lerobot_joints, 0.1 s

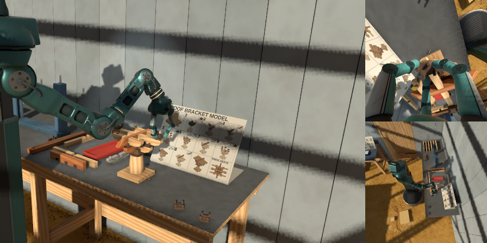R joints -73 49 86 -27 -103 -151, 288 500 222, 0 -1 -100, -87 -49 0, 34, tips 0 -26 152, 20 12 152, -24 14 152. Torso joints 592. Base. Camera 1009 -668 696, -45 85 -29, 87 48 7
{"j1.pos": -72.7, "j2.pos": 49.3, "j3.pos": 86.4, "j4.pos": -27.1, "j5.pos": -103.1, "j6.pos": -150.9, "grip.pos": 23, "thumb_x.pos": 0.0, "thumb_y.pos": -25.6, "thumb_z.pos": 152.5, "index_x.pos": 20.3, "index_y.pos": 11.7, "index_z.pos": 151.7, "middle_x.pos": -23.8, "middle_y.pos": 13.8, "middle_z.pos": 152.4, "t1.pos": 592.0, "forward.pos": 0.0, "left.pos": 0.0, "turn_left.pos": 0.0}

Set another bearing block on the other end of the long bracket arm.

{"j1.pos": -72.7, "j2.pos": 48.9, "j3.pos": 86.5, "j4.pos": -27.1, "j5.pos": -102.6, "j6.pos": -150.5, "grip.pos": 13, "thumb_x.pos": 0.0, "thumb_y.pos": -19.0, "thumb_z.pos": 149.9, "index_x.pos": 17.3, "index_y.pos": 12.7, "index_z.pos": 151.3, "middle_x.pos": -17.7, "middle_y.pos": 6.7, "middle_z.pos": 149.6, "t1.pos": 592.0, "forward.pos": 0.2, "left.pos": 0.0, "turn_left.pos": 0.0}
